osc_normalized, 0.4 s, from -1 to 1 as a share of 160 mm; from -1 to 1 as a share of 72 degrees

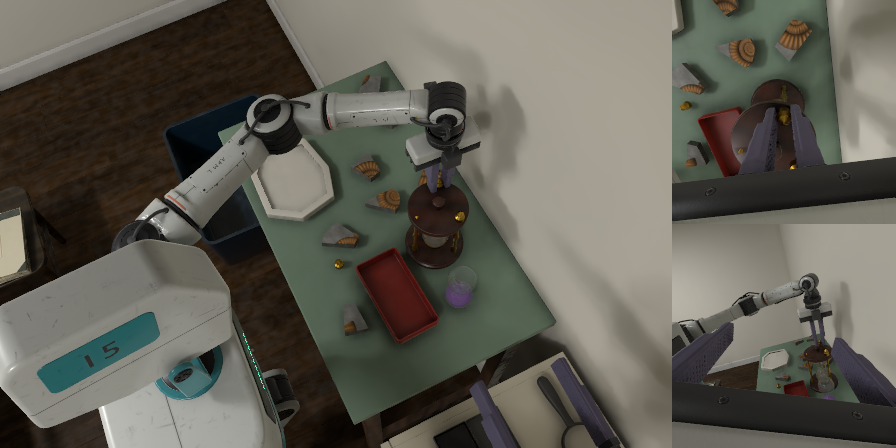R 480 -213 449, 4 100 -7, 92 -7 -38, 128. L 603 234 186, 0 0 -100, 100 -3 0, 18. Base. Camera 235 -337 1370, 11 43 -89, 91 -40 -8

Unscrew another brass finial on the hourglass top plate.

[0.000, 0.000, 0.000, 0.000, 0.000, 0.000, -1.00, -0.002, 0.001, 0.002, 0.001, 0.000, 0.493, 1.00, 0.000, 0.000, 0.000]
